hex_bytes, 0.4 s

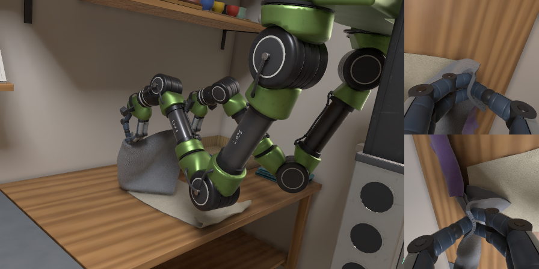R -25 299 1263, -31 91 27, 65 41 -64, 0, tips 0 -5 142, 12 6 144, -12 6 145. L -197 322 1163, -23 95 21, -79 -31 53, 0, tips 0 6 142, 12 -8 144, -12 -8 144. Base. Camera 533, 3 23 97, 99 -13 0

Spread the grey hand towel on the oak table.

71E5C978B8FD7E57DCFFF8008008008008008008008008008E597C69766D7BB787FFF800800800800800800800800800800800800
